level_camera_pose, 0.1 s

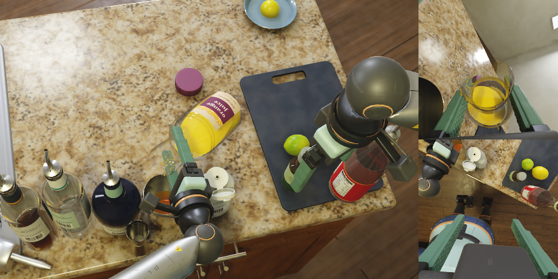R 221 716 306, 0 100 0, 82 0 57, 80. L 1 933 439, -24 31 92, 27 -89 37, 54. Camera 1132, 7 90 44, 100 -8 0
R555679327500600500582500557080 L500733360476531592527411537054

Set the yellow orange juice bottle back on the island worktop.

R555679326 L497731363472538588531417546044
